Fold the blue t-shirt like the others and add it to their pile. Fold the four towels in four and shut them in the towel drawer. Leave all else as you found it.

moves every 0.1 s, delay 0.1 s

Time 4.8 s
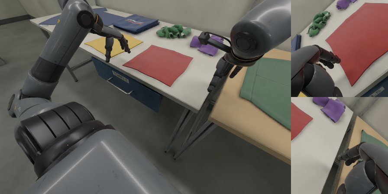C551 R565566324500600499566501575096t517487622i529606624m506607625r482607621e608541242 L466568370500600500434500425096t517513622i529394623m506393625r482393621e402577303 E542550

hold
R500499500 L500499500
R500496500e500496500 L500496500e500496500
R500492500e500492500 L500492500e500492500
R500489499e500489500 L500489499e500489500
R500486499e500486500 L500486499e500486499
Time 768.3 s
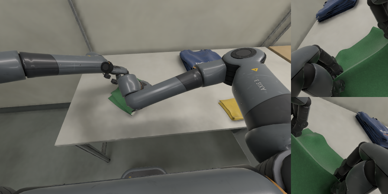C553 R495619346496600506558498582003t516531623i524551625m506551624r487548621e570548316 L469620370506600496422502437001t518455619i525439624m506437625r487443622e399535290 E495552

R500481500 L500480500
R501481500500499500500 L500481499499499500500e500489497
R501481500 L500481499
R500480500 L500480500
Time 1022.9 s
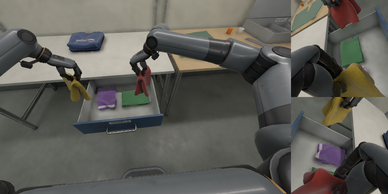C553 R493599364509600495404510527004t513529623i524548624m506550625r487550622e585544310 L408599353493600494414491449004t518460622i525439626m506441626r487449621e376554258 E495552

R501500488500513497500 L509501489499488503500
R501502488500513496500 L509503489499488503500
R501502488499512497500 L509502489498488503500
R501502489498512497500 L508502489498487503500
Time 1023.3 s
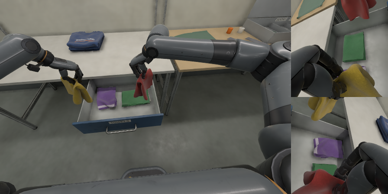C553 R493599358513599493412515545004t512529623i524548624m506550625r487550622e588542309 L412599349489599490426485435004t517461622i525440626m506441626r487449621e374551253 E495552

R501502489498513497500 L508502489498487503500
R501502489497513496500 L509502490497488502500
R501503489496512496500 L509502490495488502500t506464480
R501503489496512497500 L509503490495488502500i498528487
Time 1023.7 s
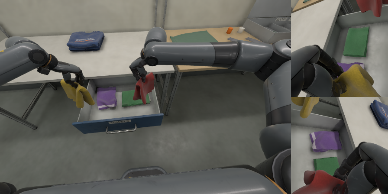C553 R494600353516598486423521561003t511529623i524548624m506550625r487550622e587541309 L416600344488598483440480423004t516461622i525440626m506441626r487449621e374548250 E495552

R501503489496512497500 L509503490496488502500r500502500
R502502489496512497500r501491496 L509502490496488502500
R501502489496512497500e497495501 L509502490495488502500m500517492
R501503489496512497500e497495501 L508503490495488502500i498528487e500496502
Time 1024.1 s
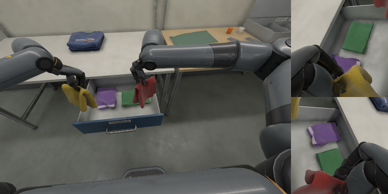C553 R495601348517596477437528572003t511528623i523547624m506550625r487549622e587540309 L420601339489596474456472415004t516461622i525441626m506441626r487449622e374548250 E495552

R501504489496512497500e498497501 L509504490495488502500
R502504488496512497500 L509503489496487502500
R502504487496512496500t512545479 L509504488496487502500
R502504486496513496500 L508504487495488502500t508462479
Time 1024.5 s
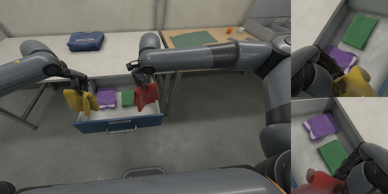C553 R495603343516594469452535581003t510528623i523547624m506550625r487548621e586539310 L424603334492594466474465410004t515462622i525441626m506442626r487450622e374547250 E495552

R502504486495512497500 L508504487495488502500
R502504485495511497500 L508505486495488502500t508462479
R502505483495511498500 L509505484495489501500r500502499
R503506480495511498500 L509505480495490501500i498527487
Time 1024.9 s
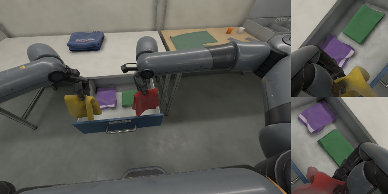C553 R496605336514591460469542585003t509528623i523546623m506550625r487548621e585539310 L427605328496591458491458410004t514462622i524442625m506442626r487449622e374547251 E495552

R504506477495510498500 L508506477494490500500
R504507475494509498500 L508508476494490500500
R503509477494509499500e502500499 L507509478494491500500
R503511483495508499500 L505511483495493500500
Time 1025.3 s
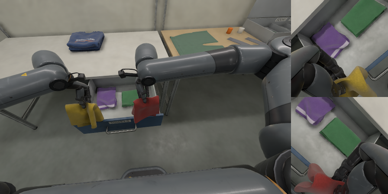C553 R497608326509587451483550585003t509528623i523546623m506550625r487548621e586540310 L431608318503587451505451413004t514462622i524443625m506442626r487450622e373546248 E495552

R502513489495505499500 L503513488495495500500
R501517493495502499500 L501517492495497499500
R500519495496501499500 L501519496496499499500
R500517497 L500517498
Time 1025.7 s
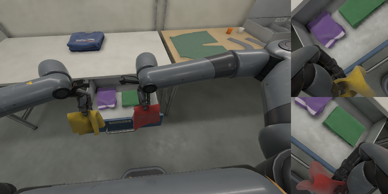C553 R498614321507583445490556582003t508528623i523545623m506549625r487547621e586544310 L432614313507583445510444418004t513462623i524443625m506442626r487450622e373549248 E495552

R500512499498500500500 L500512499498500500500
R500506499 L500506499
R500502500
hold
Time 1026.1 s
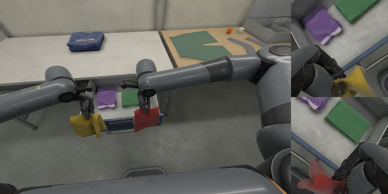C553 R498619320507582443490558581003t508528623i523545623m506549625r487547621e585546310 L432619312507582443510442419004t513463623i524443625m506442626r487450622e374551249 E495552

hold
hold
hold
hold
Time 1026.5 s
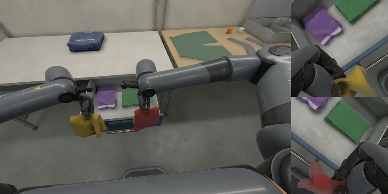C553 R498619320507582443490557581003t508528623i523545623m506549625r487547621e585546310 L432619312507582443510442419004t513463623i524443625m506442626r487450622e374551249 E495552

hold
hold
hold
hold
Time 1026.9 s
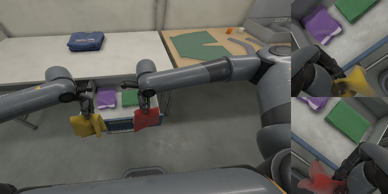C553 R498619320507582443490557581003t508528623i523545623m506549625r487547621e585546310 L432619312507582443510442419004t513463623i524443625m506442626r487450622e374551249 E495552

hold
hold
hold
hold
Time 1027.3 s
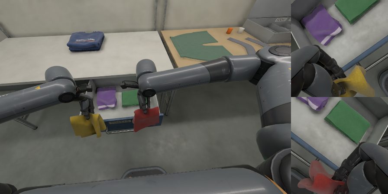C553 R498619320507582443490557581003t508528623i523545623m506549625r487547621e585546310 L432619312507582443510442419004t513463623i524443625m506442626r487450622e374551249 E495552

hold
hold
hold
hold
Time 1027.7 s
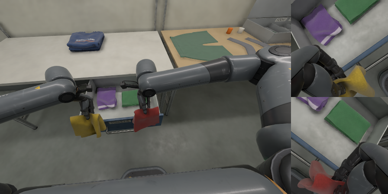C553 R498619320507582443490557581003t508528623i523545623m506549625r487547621e585546310 L432619312507582443510442419004t513463623i524443625m506442626r487450622e374551249 E495552

hold
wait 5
L500500500
R500502501 L500502501
R500505503498501500500 L500505503499500500500
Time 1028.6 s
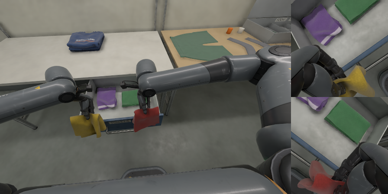C553 R498619320507582443490557581003t508528623i523545623m506549625r487547621e585546311 L432619312507582443510443419004t513463623i524443625m506442626r487450622e374551249 E495552

R500509505497501500500 L499509506498500500500
R499511507497500500500 L499511508497500500500
R499513509497500499500 L499512509497500500500
R499513510496500499500 L499513510496500500500
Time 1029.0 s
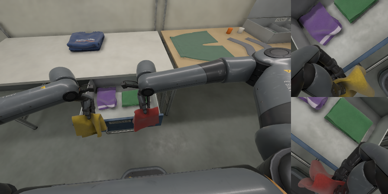C553 R498623323507580440490560579003t508528623i523545623m506549625r487547621e583548311 L432623315507580440510440421004t513463623i524443625m506442626r487450622e375556253 E495552

R499513510496500500500 L499513510496500499500
R499513510496500500500 L499513511497500499500
R499512511496500500500 L499512512497500500500
R498512512496500499500 L499511513496500500500
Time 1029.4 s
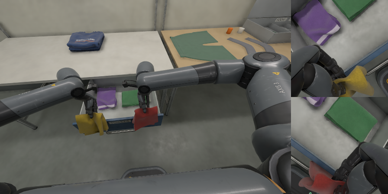C553 R497629327508576435491565575003t508528623i523545623m506549625r487547621e580552313 L432629319508576436509435424004t513463623i524443625m506442626r487450622e377562258 E495552

R498511514497500499500 L498511513496500500500
R499511514496500500500 L498511513496499500500
R499511513496500500500 L498511513497500500500
R499512512497501499500 L499512512497500499500
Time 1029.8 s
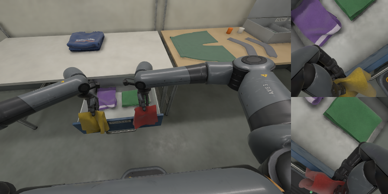C553 R497634333508572431491570571003t508528623i523545623m506549625r487547621e575556314 L431634325508572431509431428004t513463623i524443625m506443626r487450622e381567265 E495552

R499512510497500499500 L499512511497500499500
R499513510497500500500 L498512510497500500500
R499514510497500500500 L498513509497500500500
R499514509 L499514509498500500500
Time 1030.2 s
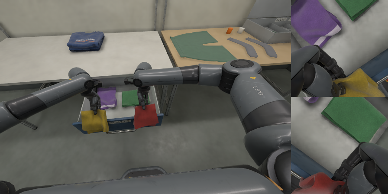C553 R496639338508568427492573568003t508528623i523545623m506549625r487547621e570560315 L430639330509568428508427432004t513463623i524443625m506443626r487450622e385571270 E495552

R499515508498500499500 L499515509498500500500
R499516507498500499500 L499515508498500500500
R499516506498500500500 L499516507498500500500
R499515506498500500500e490506500 L499516506
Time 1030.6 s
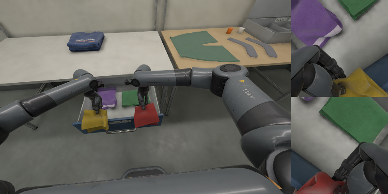C553 R495646341509566425492575565003t508528623i523545623m506549625r487547621e565564315 L430646333509566425508425435004t513463623i524443625m506443626r487450622e389574274 E495552

R500515506 L499515505t509460478e506504507
R499515505 L499515504500500500500m500516492
R499516504 L500515504
R500516503 L500516503
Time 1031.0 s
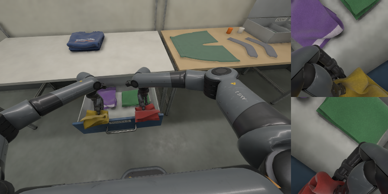C553 R495652343509564424492576564003t508528623i523545623m506549625r487547621e561567315 L430652336509565425508424436003t513463623i524443625m506443626r487450622e392577276 E495552

R500515502 L499515503
R500513502 L500513502
R500510501 L500510501
R500507501 L500507500
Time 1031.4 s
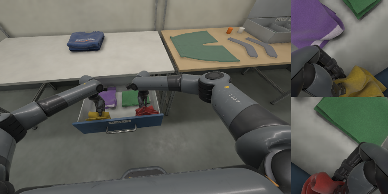C553 R495659344509565424492576564003t508528623i523545623m506549625r487547621e558571314 L429659337509565425508424436004t513463623i524444625m506443626r487450622e394579277 E495552

R500504500 L500503500
L500501500
hold
hold
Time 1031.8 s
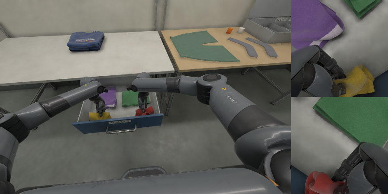C553 R495660345509565424492576564003t508528623i523545623m506549625r487547621e558571314 L429660337509565425508424435004t513463623i524444625m506443626r487450622e394580277 E495552

hold
L500500500499500500500
hold
hold
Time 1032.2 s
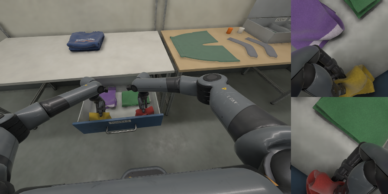C553 R495660345509565424492576564003t508528623i523545623m506549625r487547621e558571314 L429660337509565424508424436004t513463623i524444625m506443626r487450622e395580277 E495552

R500499501 L500499500
R500499502499500500500 L500499502
R499499503 L499498503
R499499505 L499498504
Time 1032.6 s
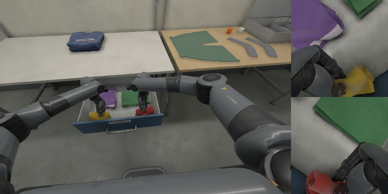C553 R495660345509564424492577564003t508527623i523545623m506549625r487547621e557572314 L429660337509565424508424436004t513463623i524444625m506443626r487450622e395580278 E495552

R499498507 L500499506
R499498507 L500499507
R499499506 L499499507499500500500
R500500506 L499499506
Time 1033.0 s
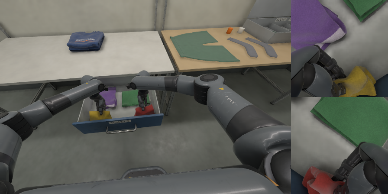C553 R494659348509564424492577564003t508527623i523545623m506549625r487547621e554572314 L429659340509564424508423436004t513463623i524444625m506443626r487450622e397580280 E495552

R500500507 L499500506
R499500507 L499500507501500500500
R499501506501500500500 L499500507
R499502506 L500501507502500500500
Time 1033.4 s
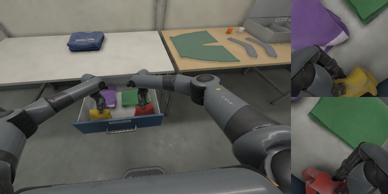C553 R494659351509564424492576564003t508527623i523545623m506549625r487547621e551572313 L429660343510564424508424436004t513463623i524444625m506443626r487450622e399580282 E495552

R499502506501500500500 L500502506
R499502505501500500500 L499502505501501501500
R500502505 L499502504
R500502503501500500500 L500502503501500500500
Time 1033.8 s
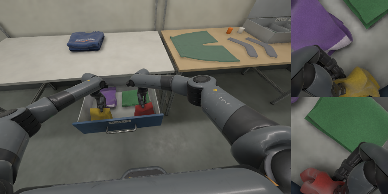C553 R494660354509566425492575565003t508528623i523545623m506549625r487547621e548573313 L428660346509566425508425435004t513463623i524444625m506443626r487450622e401580283 E495552

R500501501 L500501502
hold
hold
hold
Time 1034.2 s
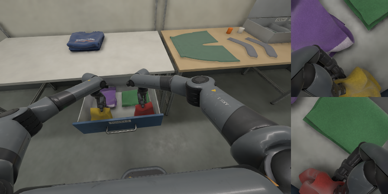C553 R494661354509566426492575566003t508528623i523545623m506549625r487547621e548573313 L428661346509567426508425434004t513463623i524444625m506443626r487450622e401580283 E495552

R500501502 L500500501
R500502503501500500500 L500501503501500500500
R499503503502500500500 L500503504502500500500
R500504505502501500500 L499504505502500500500
R500505506502500500500 L499505506502500501500
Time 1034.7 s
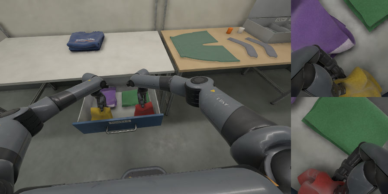C553 R493662356509568427492573567003t508528623i523545623m506549625r487547621e547574312 L428662348509568427508427433003t513463623i524443625m506443626r487450622e402581284 E495552

R499506506503500500500 L499506507503500501500
R499507505504500500500 L499506506504500500500
R500507505504500500500 L500506505504500500500
R500507505505500500500 L500506505505500501500r500502499
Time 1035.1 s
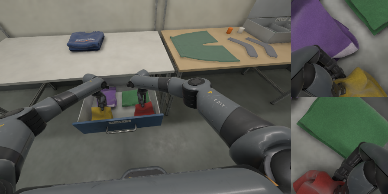C553 R493665359509571430492570571003t508528623i523545623m506549625r487547621e545575312 L428665351509571430508430429003t513463623i524443625m506443626r487450622e403582284 E495552

R499507505505500501500 L500508504505500501500i498526487
R499507504505500501500 L499508504505500501500
R499507504505500501500 L500508504505500500500m500517492
R500507503506500501500 L500507503506500500500
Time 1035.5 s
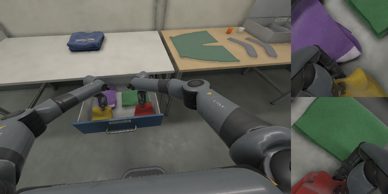C553 R493668361508576436491565576003t508528623i523545623m506549626r487547621e546576311 L427668353508576436509435424003t513463623i524443625m506442626r487450621e403583283 E495552

R501508503506501501500e508498502 L499507502507500501500
R500507502506501501500e506498502 L499507502506500501500e494500495
R499505502506500500500 L500506502505500501500
R500504501504500500500 L500504502504500500500
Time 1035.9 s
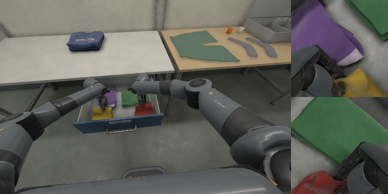C553 R493671362507582443490557581003t508528623i523546623m506550626r487547621e549576312 L427671354507582443510442419003t513462623i524443625m506442626r487450621e401584281 E495552

R500503500503500501500 L500503500503500500500
R500502500 L500501500
hold
hold
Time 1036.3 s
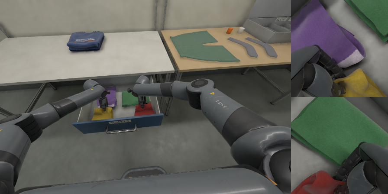C553 R493673363507584446490554583003t508528623i523546623m506550626r487547621e550576312 L427673355507584446510445417003t513462623i524443625m506442626r487450621e400584280 E495552

hold
R500499500t513541482i499483491m500489493r500498498 L500499500501500500500t508465482i498523489m500514492r500499500
R500498501501500500500t510522493i500502499m500504498r499511500 L500498500t505486494i500507496m500501496r499491501
R500497501502500500500t508498500i502523502m500522501r498521501 L500498501502499500500t504512501i501487500m500487499r498480500
R500497501t508488501i503527502m500523500r498526500 L500498501t503522501i502481499m500484499r498476500
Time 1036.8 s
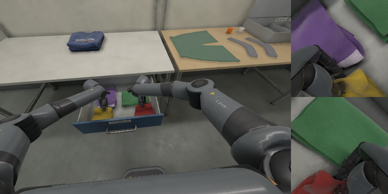C553 R493672363506584447490554584005t509530623i524550624m506555626r487554621e551576312 L427672355507584447510446416006t513462622i525441625m506439625r487444622e400584280 E495552

R500497501501500500500t507482501i502522499m500517498r498521499 L500497500502500500500t504524501i502481499m500484499r498483499
R500497501501500500500t502487501i501515499m500510498r499511499 L500497501t501515500i501489499m500487499r499491499
R500496501501500500500t500496500i501506499r500503499 L499497501501500501500t500504500i500497500m500491499
R500496501501500500500i500501500m500502500 L500497501501500501500i500501500
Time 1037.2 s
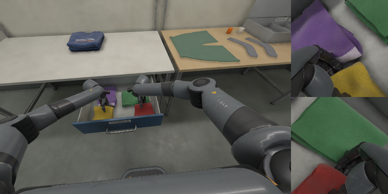C553 R493671364507585448490552585044t518516624i526577624m506576624r485578621e552575313 L427671355507586449511448415047t517485623i526422624m506421624r485424621e399584279 E495552

R500497501502500500500 L500497501502500500500m500500501
R499497501 L500496501t500499500i500501500m500504501
R500496501501500500500 L500495501501500500500
R500495501501500501500 L500495501501500500500m500504500
